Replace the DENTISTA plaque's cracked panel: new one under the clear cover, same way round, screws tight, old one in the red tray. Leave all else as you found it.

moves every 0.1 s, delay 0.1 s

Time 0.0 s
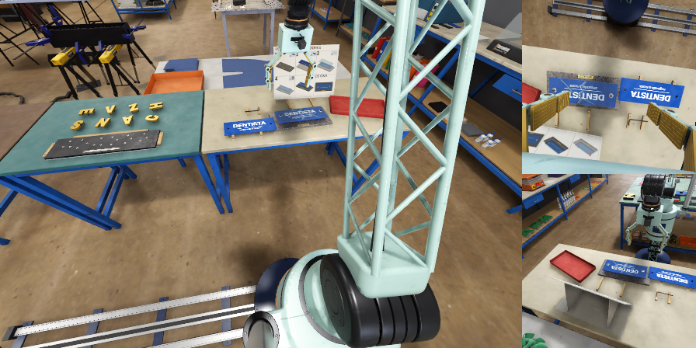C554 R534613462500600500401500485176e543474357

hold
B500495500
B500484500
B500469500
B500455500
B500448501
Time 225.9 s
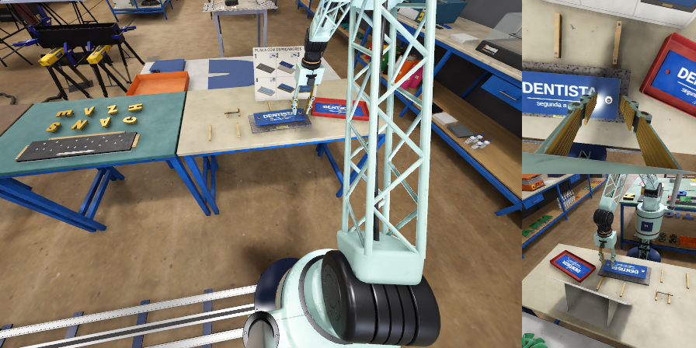C554 R560652475500600500599500513060e556497380

R499460495
R499454490
R499453478
R499454469
R499458462
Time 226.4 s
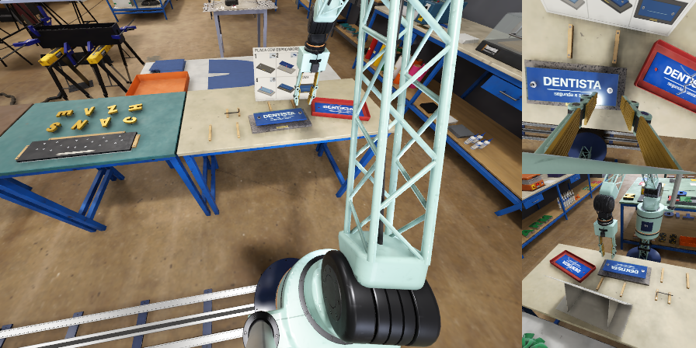C554 R559631469500600501599500513060e555481366

R498463462
R498472468
R499480478
R500491489
R500497496
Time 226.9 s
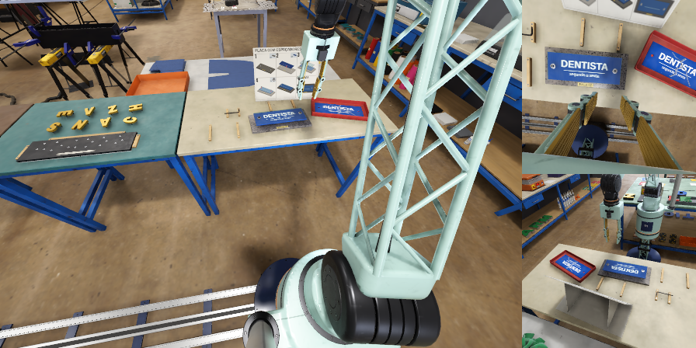C554 R559615454500600502599499513060e555468351

hold
hold
hold
hold
hold
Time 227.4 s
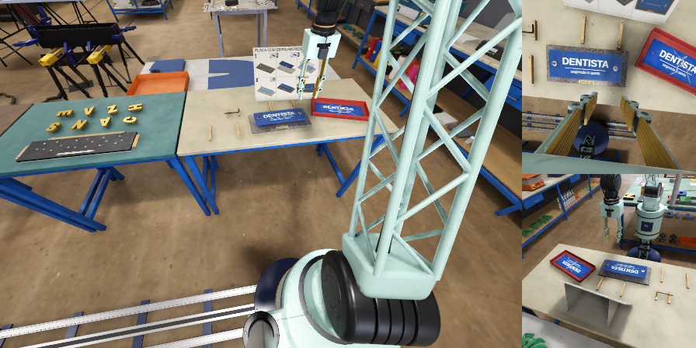C554 R558615453500600500599500513060e555469352

hold
hold
hold
hold
hold
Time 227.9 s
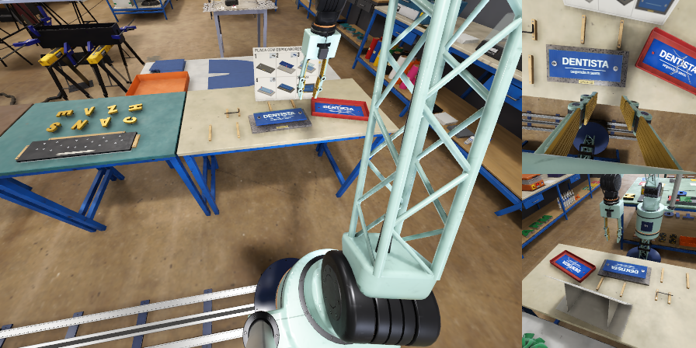C554 R558615453500600500599500513060e555469352

hold
hold
hold
hold
hold
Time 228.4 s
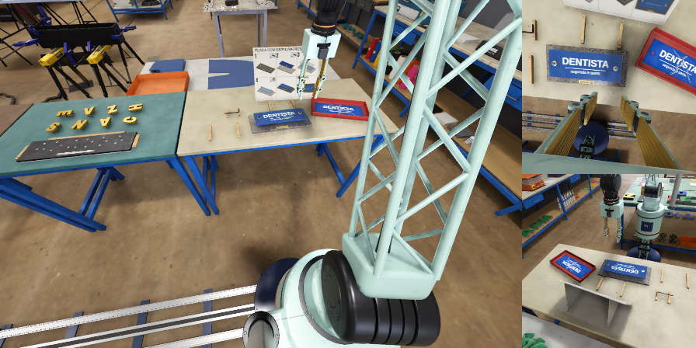C554 R558615453500600500599500513060e555469352

done
